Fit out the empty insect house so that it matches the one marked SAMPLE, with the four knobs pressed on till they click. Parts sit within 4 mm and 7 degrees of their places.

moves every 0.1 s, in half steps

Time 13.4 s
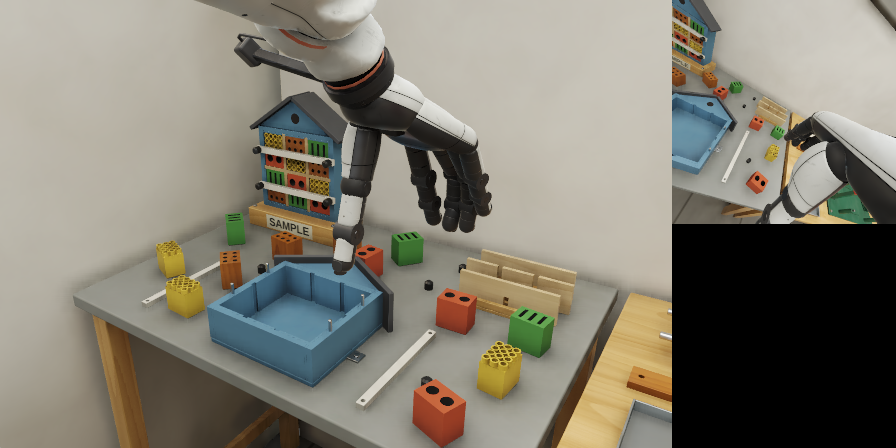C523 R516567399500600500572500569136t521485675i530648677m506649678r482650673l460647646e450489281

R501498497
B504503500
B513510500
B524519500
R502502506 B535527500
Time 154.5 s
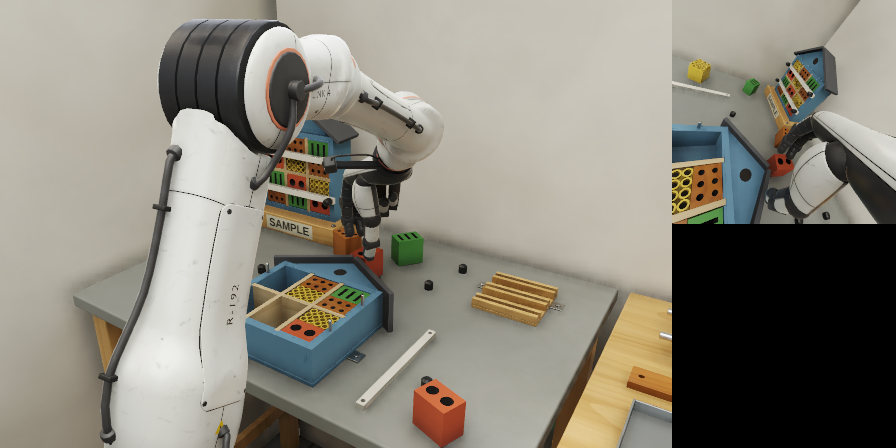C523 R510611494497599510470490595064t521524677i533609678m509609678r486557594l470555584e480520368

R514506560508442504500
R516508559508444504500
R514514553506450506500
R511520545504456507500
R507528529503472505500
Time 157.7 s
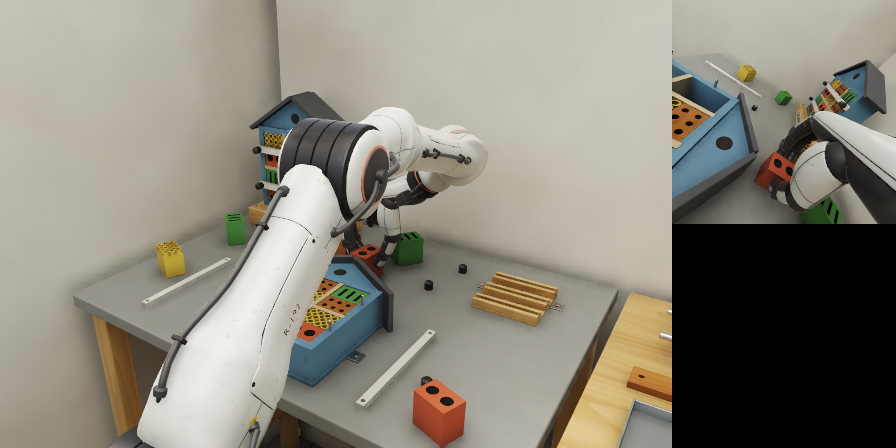C523 R513628510487599511428483567036t521538676i533595678m509595677r486557585l470557577e499548397

hold
Rr499501496l500501497
hold
R501486497
R501466497r500502499l500501499
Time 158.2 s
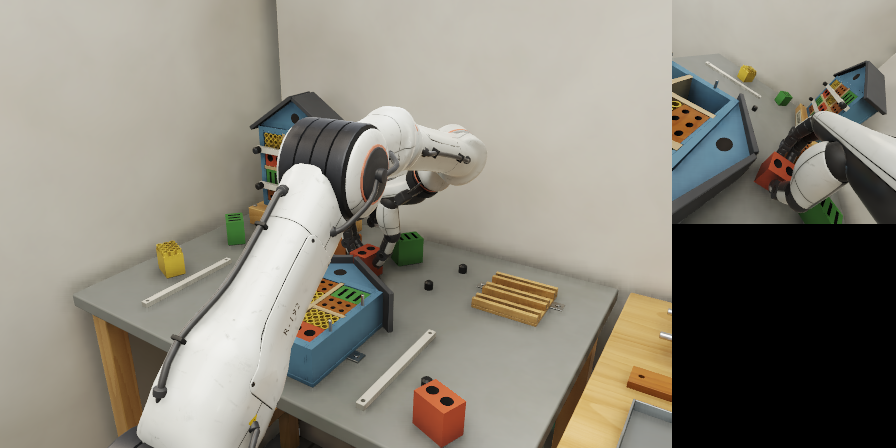C523 R513627510487599511428483567036t521538676i533595678m509595677r486558581l469559573e498547397

R499438496500502500500
R495414489500506500500
R487408477500514500500r499502499
R479420461500524500500
R472432451500532500500
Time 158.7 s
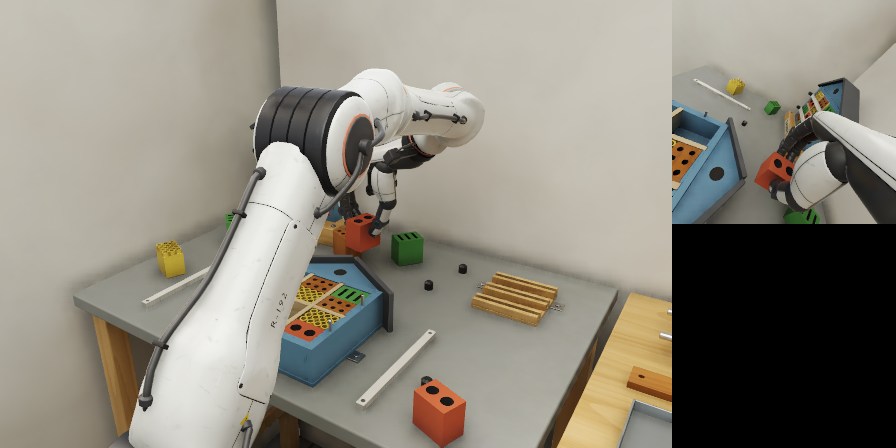C523 R510607506488599512436483575036t521538676i533595678m509595677r485561579l469560572e492535387

R466450446500536500500
R463470441500540500500
R462484436499542498500
R460490433499544498500
R456494428499548498500
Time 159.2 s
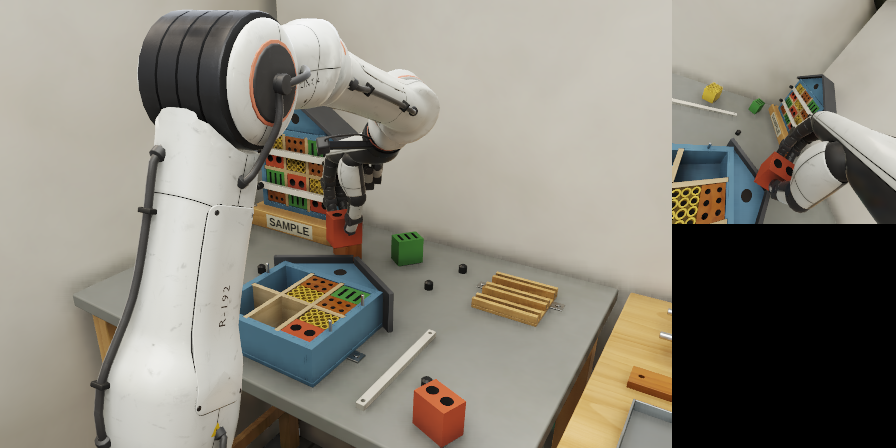C523 R501600490494599516470483594036t521538676i533595678m509595677r485561579l469560572e475517361

R456496431499546498500
R464496443499536498500
R473496456499528498500
R476496461499526498500
R474496462499526498500
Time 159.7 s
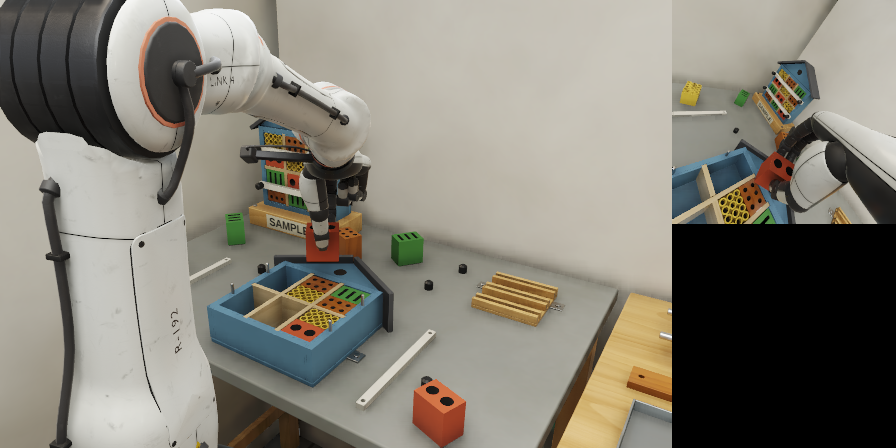C523 R492600476500598517505483598036t521538676i533595677m509595677r485561579l469560572e464513338

R475496464499526498500
R479498466497522499500
R479498466497522499500
R478498467497522499500
R479498468499522498500
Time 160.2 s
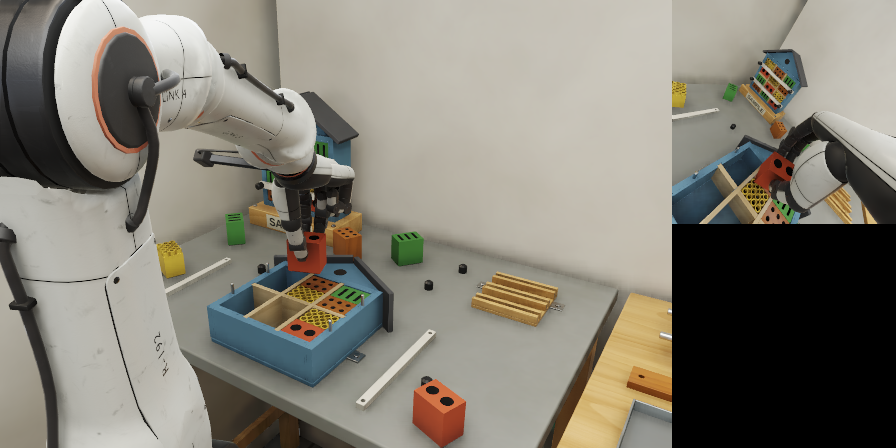C523 R485600466504598517527483595036t521538676i533595678m509595677r485561579l469560572e461514325

R479500466497524499500
R476504461497528499500
R473508456497532499500
R474512457499532498500
R482520469499524498500
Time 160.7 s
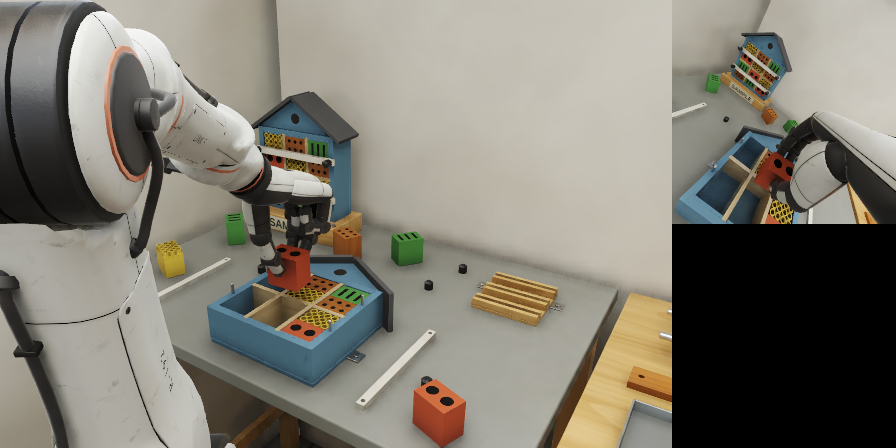C523 R478602456508598516552482584036t521538676i533595677m509595677r485561579l469560572e464515316

R490526482497514499500
R497520492
R501510497
hold
hold
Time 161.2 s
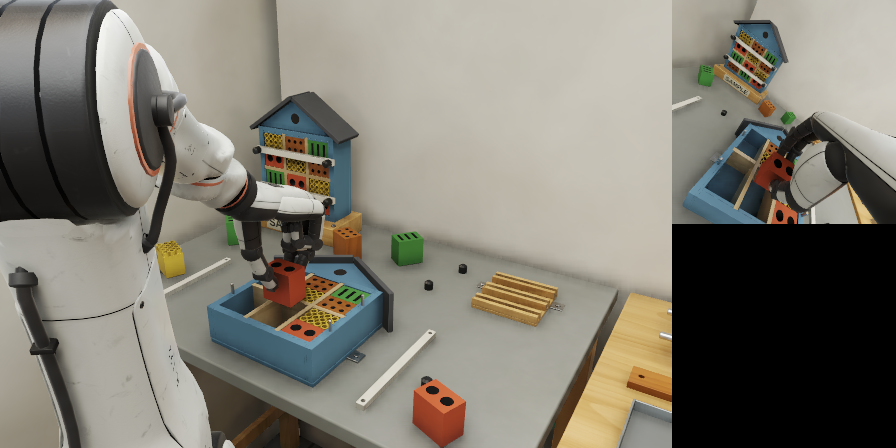C523 R477607453509599514557483581036t521538676i533595677m509595677r485561579l469560572e465515318

R502498499
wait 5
R502500499
hold
hold
hold
R502498499
R502502499
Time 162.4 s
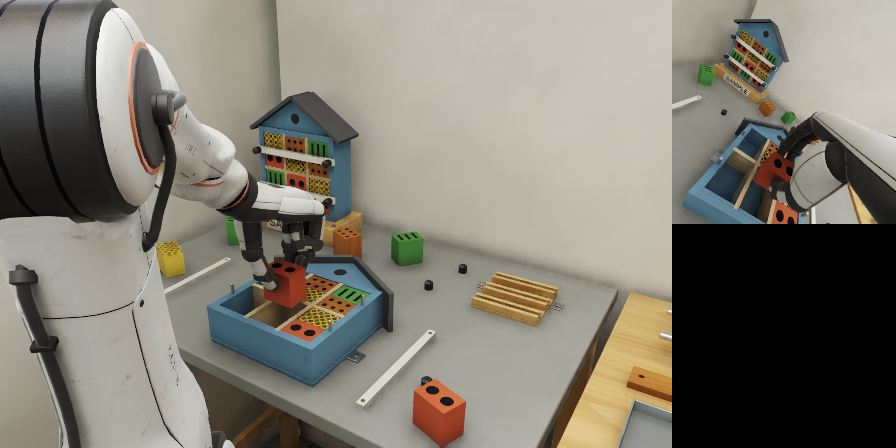C523 R477607453509599514557483581036t521538676i533595677m509595677r485561579l469560572e465515318

R502508499
R502510499498500501500
R502508499
R500508500499500503500
R502510499
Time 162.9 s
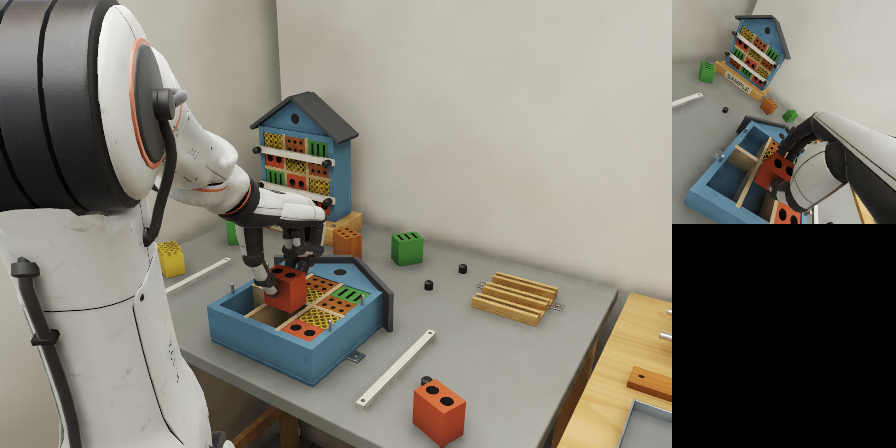C523 R477610454509599513557484581036t521538676i533595677m509595677r485561579l469560572e465515320

R502510499
R501510497
R502508499
R503508501
R503508501
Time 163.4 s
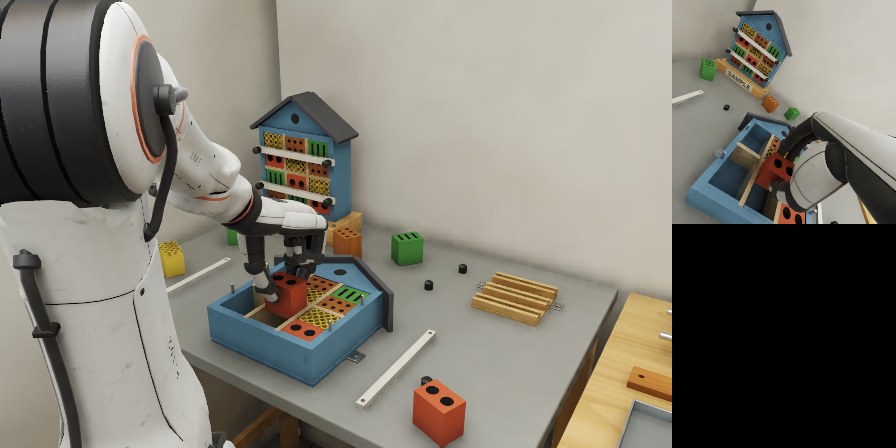C523 R477613454508599513557485581036t521538676i533595678m509595677r485561579l469560572e464514321

R502508499
R502508499
R500510500
R500510500
R502508499
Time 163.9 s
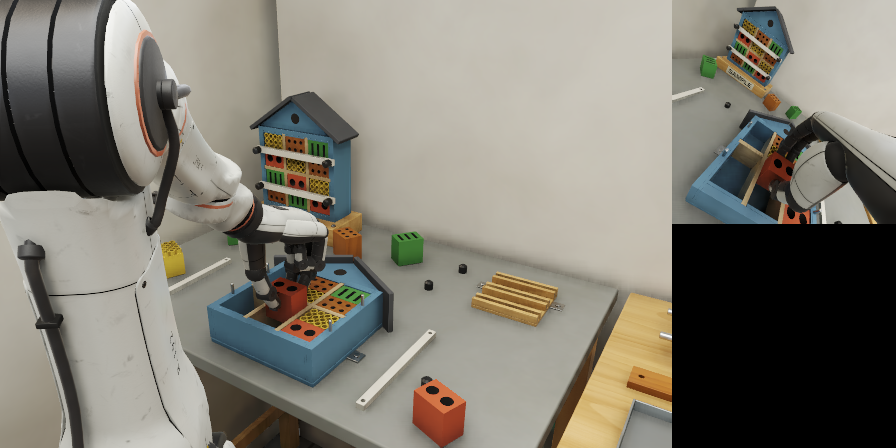C523 R477617454508599513557485581036t521538676i533595677m509595677r485561579l469560572e464514323

R502506499
R502506499
R502508499
R501508497
R501506497
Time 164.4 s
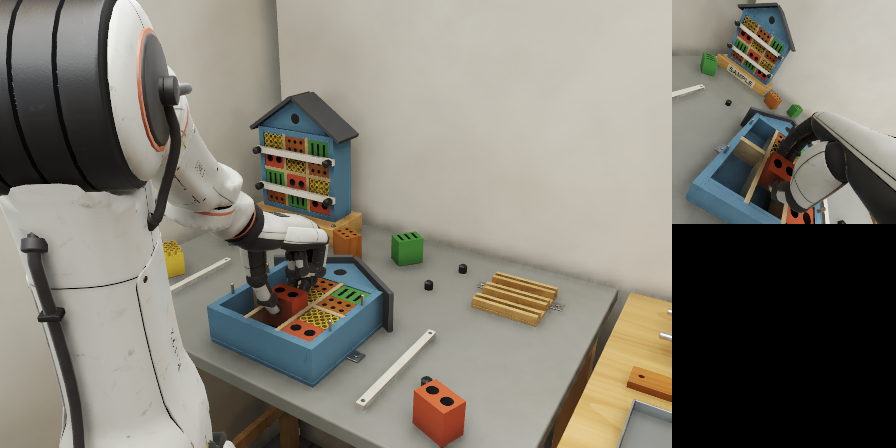C523 R478619454508599513557485581036t521538676i533595678m509595677r485561579l469560572e464514324

R502506499
R502504499
hold
R501500497
hold
Rt501513497i499494499m500494499
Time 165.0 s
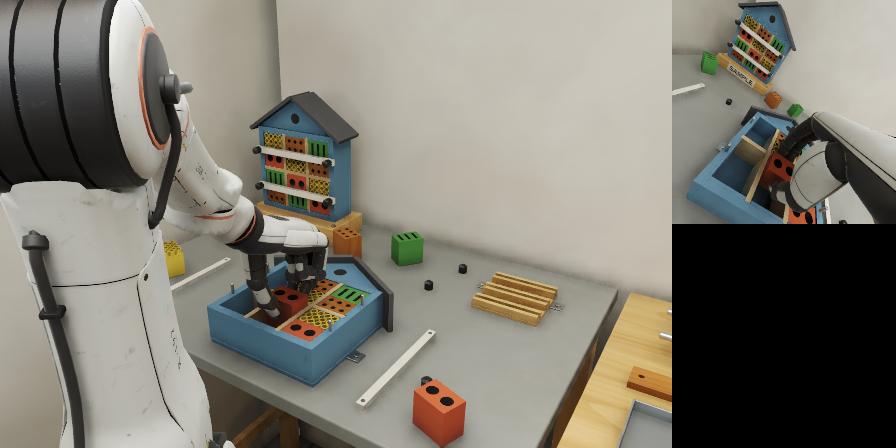C523 R478620454508599513557484581036t521538676i533595678m509595677r485561579l469560572e464514325

R502500499500500500500t501505499i500498500m500498500
Rt500499500i500501500m500501500
Rt500499500
Rt500499500i500502500m500502500
Rt500499500i500503500m500503500
Rt500495500i500505500m500506500r500500501l500500501
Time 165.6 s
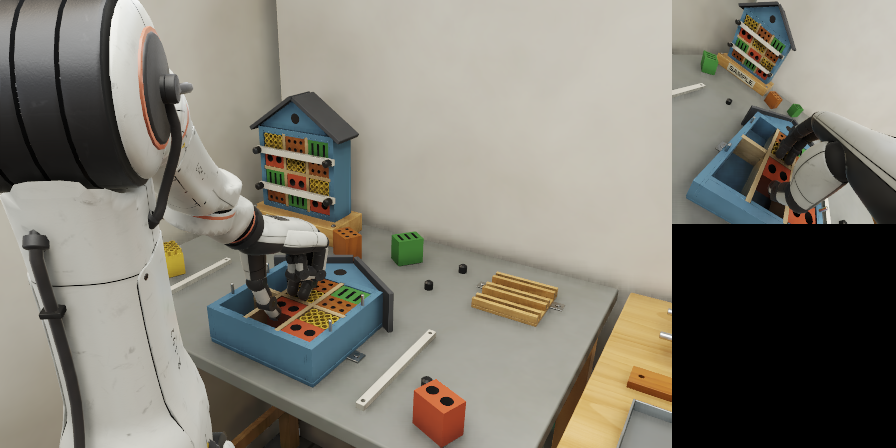C523 R478620454508599513557484581040t522536677i533597678m509597677r485561579l469560572e464514325

Rt500490500i500510500m500513500r500499502l500499502
Rt500489500i500510500m500511501r500497508l501498504
Rm500507501r500498505l501497508
Rr500498509l501498505
Rr500499507l501497505
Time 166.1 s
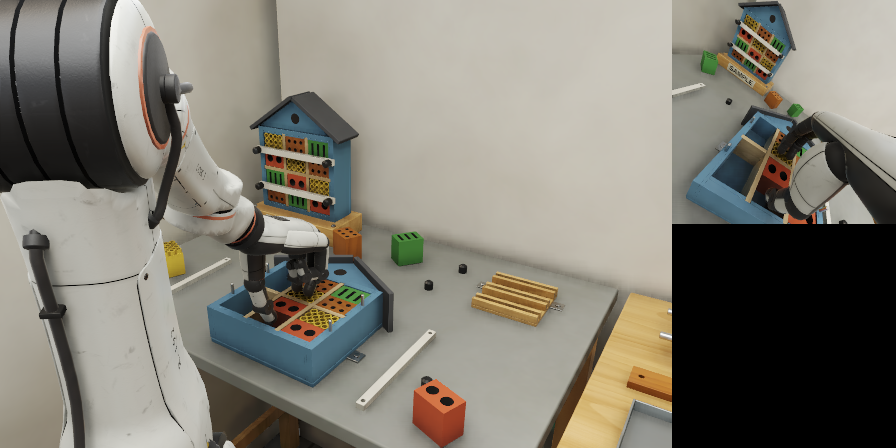C523 R478620454508599513557485581064t521524677i533609678m509609678r486558587l469557579e464514325

Rr500499507l501498504
R499498498r500500503
R499496498l501500502
R501484502l501501502
R504472507
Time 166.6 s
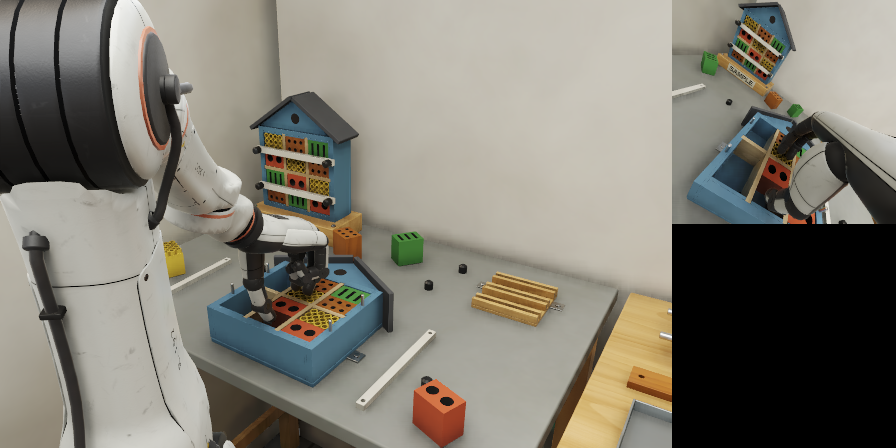C523 R477619454508599513557484581064t521524677i533609678m509609678r486557593l470555584e464514325

R512468528497504502500
R521472556495510503500
R528480585493514504500
R535486602492516506500
R538492610492518506500
